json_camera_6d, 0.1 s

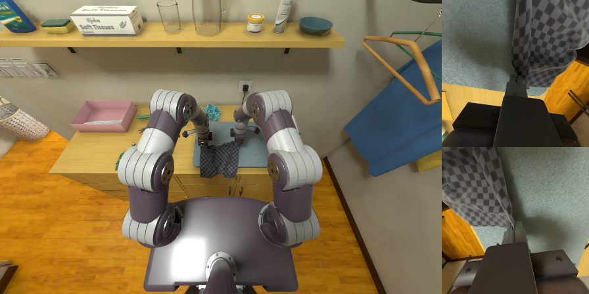R 96 -24 855, 0 54 84, -1 -84 54, 6. L -91 -4 848, 0 54 84, 0 84 -54, 2. Base. Head 0 57. Camera 1676, 0 -54 -84
{"right": {"position": [0.096, -0.024, 0.855], "rotation": [-1.000, 0.007, -0.002, -0.007, -0.844, 0.537], "gripper": 0.006}, "left": {"position": [-0.091, -0.004, 0.848], "rotation": [1.000, 0.001, 0.000, -0.001, 0.839, -0.544], "gripper": 0.002}, "base": [0.000, 0.000, 0.000], "head": [0.001, 1.000]}

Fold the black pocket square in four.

{"right": {"position": [0.096, -0.036, 0.874], "rotation": [-1.000, 0.012, 0.005, -0.007, -0.843, 0.538], "gripper": 0.005}, "left": {"position": [-0.091, -0.015, 0.865], "rotation": [1.000, 0.002, 0.000, -0.002, 0.842, -0.539], "gripper": 0.005}, "base": [0.000, 0.000, 0.000], "head": [0.001, 1.000]}
